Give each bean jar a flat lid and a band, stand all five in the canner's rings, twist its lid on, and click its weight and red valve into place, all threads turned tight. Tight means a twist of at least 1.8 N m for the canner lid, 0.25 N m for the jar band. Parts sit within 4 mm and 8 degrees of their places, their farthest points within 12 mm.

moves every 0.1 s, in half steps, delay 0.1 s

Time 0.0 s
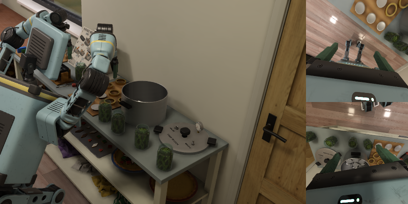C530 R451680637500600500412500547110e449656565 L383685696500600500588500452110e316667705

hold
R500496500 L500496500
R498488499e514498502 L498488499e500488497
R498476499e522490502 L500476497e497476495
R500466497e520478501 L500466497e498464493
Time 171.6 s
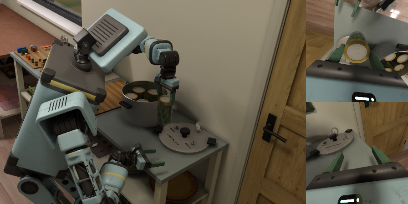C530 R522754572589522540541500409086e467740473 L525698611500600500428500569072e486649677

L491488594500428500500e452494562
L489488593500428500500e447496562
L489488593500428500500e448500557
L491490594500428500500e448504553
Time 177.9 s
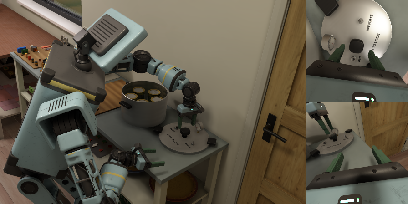C530 R522754572589522540541500409086e467740473 L558748633500600500410500455072e493675671

L499518502499498502500
L500534504499496502500
L501550503500494500500
L501558503
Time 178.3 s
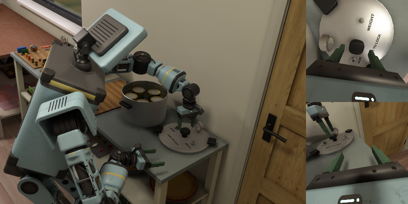C530 R522754572589522540541500409086e467740473 L558751634499600499411499454072e494677671

L499556502
L500544500
L500524500500498500500
L500508500
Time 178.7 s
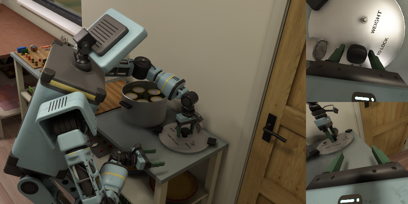C530 R522754572589522540541500409086e467740473 L558763634500600500412499453072e494684669

hold
L500500500500500500460
L500500500500500500460
L500500500500500500460
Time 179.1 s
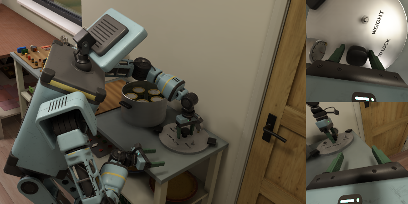C530 R522754572589522540541500409086e467740473 L558764634500600500412499452063e494684669

L500500500500500500471
hold
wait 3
L500476500e501480503
L500450500e499464509
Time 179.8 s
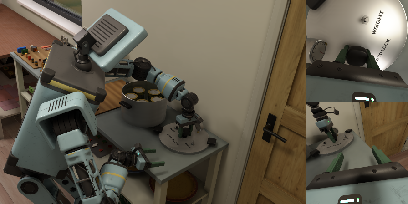C530 R522754572589522540541500409086e467740473 L558764634500600500412499452049e494684669

L502412501
L500384500
L501372498
L500376500e491434511
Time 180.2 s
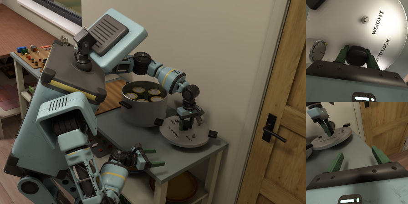C530 R522754572589522540541500409086e467740473 L558749634499600500412499452049e493676672

L493382505500494500500e487436514
L483384513501486498500e482440522
L467394529501472498500e469446542
L451408543500460500500e459450555
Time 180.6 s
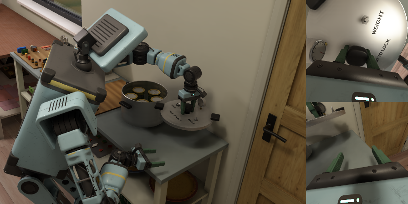C530 R523754572589522540541500409086e467740473 L556724635499600500415499447049e491663675

L436430558500448500500e445460570
L427450566500442500500e437468576
L422470570500436500500e430480575
L419482571499434502500e423492576
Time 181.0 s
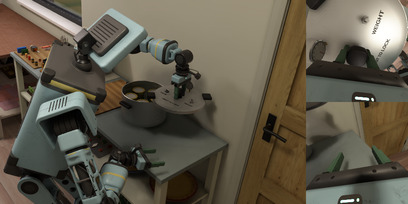C530 R523754572589522540541500409086e467740473 L543709647500600500440500420049e479654690

L419498571499434502500e422500570
L419510571500434500500e420508565
L422522570500436500500e418518561
L425530565499440502500e420524553
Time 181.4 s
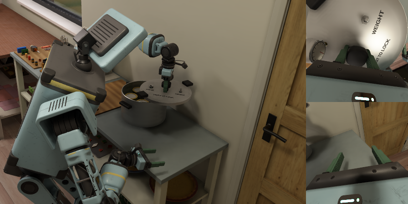C530 R522754572589522540541500409086e467740473 L526709662500600500487500401049e463654705

L439524552499452502500e437520537
L458518536502466501500e453516526
L478506517502484501500e477508512
L494498503500496500500e491500504
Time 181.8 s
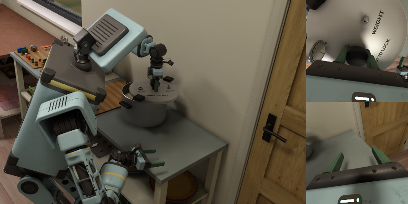C530 R522754572589522540541500409086e467740473 L513715673500600500524500403049e448659714

hold
L500496500
hold
hold
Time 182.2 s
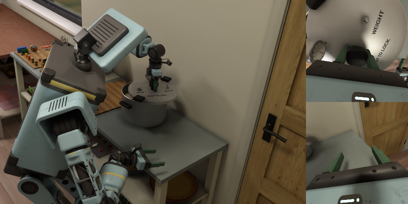C530 R522754572589522540541500409086e467740473 L512716674500600500525500403049e447659714

L488482512502498501500
L478472526
L464470542500496500500
L455480550500494500500
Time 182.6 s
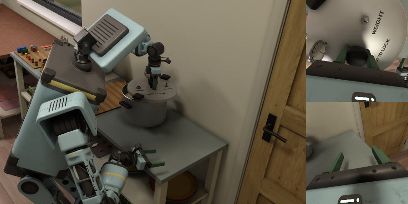C530 R523754572589522540541500409086e467740473 L510714677499600500526500403049e444659716

L458506547
L469534537502496501500
L481548521
L493546508
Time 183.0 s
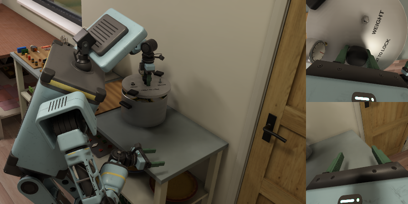C530 R522754572589522540541500409086e467740473 L502716686499600500529500404049e433664720

L497536501
L498524499
L500508500
L500502500
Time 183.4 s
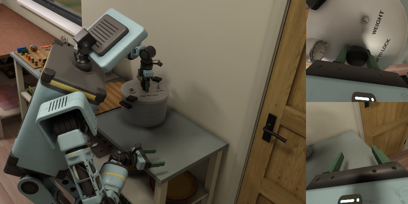C530 R522754572589522540541500409086e467740473 L501725687499600500530501405049e432667720

hold
hold
L500502500500516500500
L500504500500534500500e502498501
L500504500500554500500
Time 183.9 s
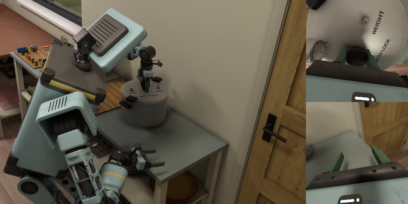C530 R522754572589522540541500409086e467740473 L501725687499600500526501403049e432667720

L500506500500568500500
L500508500500574500500
L500508500502576501500e501498503
L499510502502576501500e500498500
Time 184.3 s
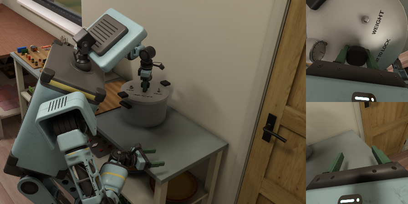C530 R522754572589522540541500409086e467740473 L501725687500600500478500402049e432667720

L501512503502574501500e503500499
L501512503502568501500e503500499
L501512503502564501500
L500514504502558501500
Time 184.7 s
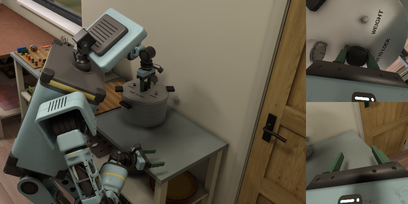C530 R522754571589522540541500409086e467739473 L501725687500600500435500424050e432667720

L500514504502550501500
L499514506503542502500
L499514506503536499500
L499514506503528499500
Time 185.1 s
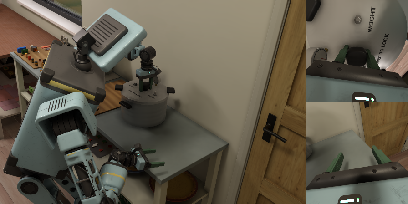C530 R522754571589522540541500409086e467739473 L501725686499600499417499444051e432667720

hold
hold
L500504504503508499500
L500500500501500498520
